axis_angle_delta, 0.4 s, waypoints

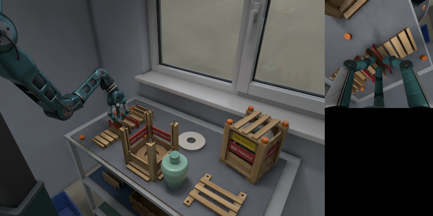R 450 -164 136, -3 1 -100, 8 100 0, 21, tips 0 -19 152, 16 9 152, -16 9 152. Base. Camera -435 -560 775, 83 15 -53, 16 -99 -4

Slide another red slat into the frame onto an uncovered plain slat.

position: 2.8 2.9 -4.6; rotation: -0.08 -0.30 0.95 5.0; gripper: 2.1; thumb: 0.0 0.0 0.1; index: 0.0 0.0 0.0; middle: 0.0 0.0 0.0
